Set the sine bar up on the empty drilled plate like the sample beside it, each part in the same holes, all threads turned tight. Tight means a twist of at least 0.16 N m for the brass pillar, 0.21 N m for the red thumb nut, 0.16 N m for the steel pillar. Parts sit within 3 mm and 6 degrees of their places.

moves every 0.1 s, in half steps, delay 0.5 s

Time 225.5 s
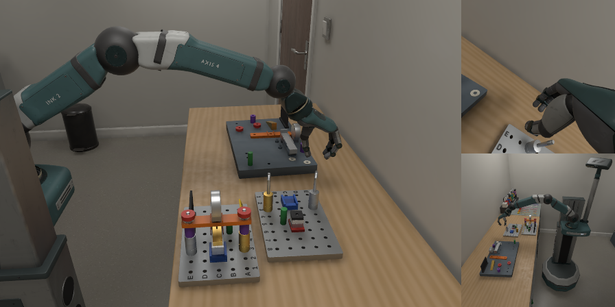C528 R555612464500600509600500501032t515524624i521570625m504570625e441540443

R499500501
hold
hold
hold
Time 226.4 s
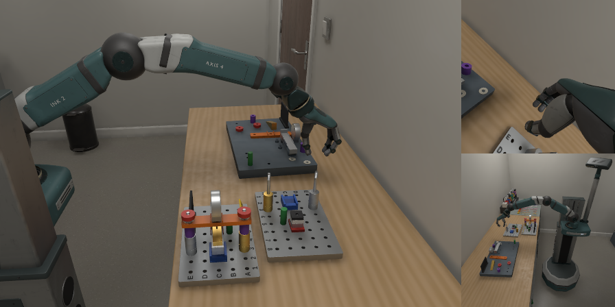C528 R556613468499600504599501511032t515524624i521570625m504570625e443543445

B544500501
B551500501
B557500500
B562500500
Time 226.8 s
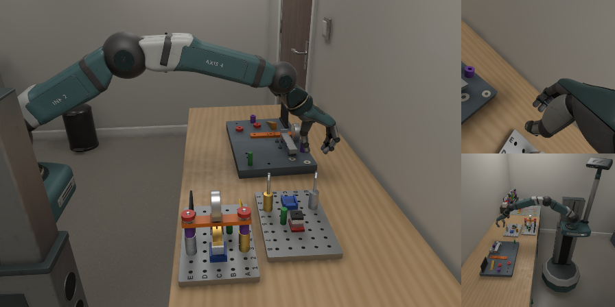C528 R556613472499600504599501511032t515524624i521570625m504570625e442543449

B566500500
B569500501
B572500501
B572500501
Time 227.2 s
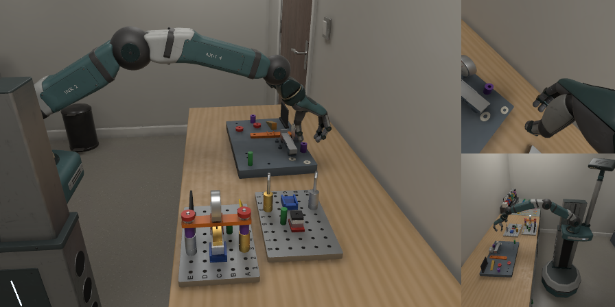C528 R555613492499600504599501511032t515524624i521570625m504570625e441543466

B571500501
B569500501
B566500501
B562500501
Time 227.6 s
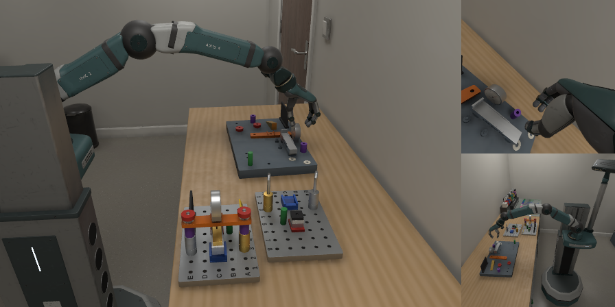C528 R553613521499600504599501511032t515524624i521570625m504570625e440543494

B557500500
B550500500
B542500500
B535500501
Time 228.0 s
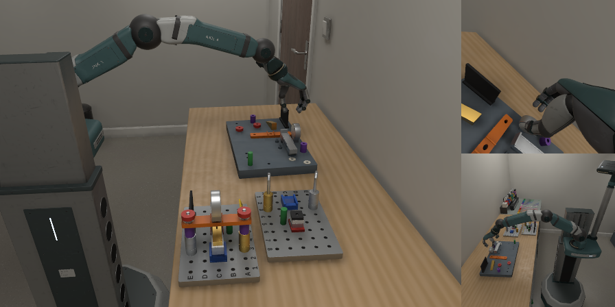C528 R551613551499600504599501511032t515524624i521570625m504570625e438543524

B526500500
B517500500
B508500500
hold
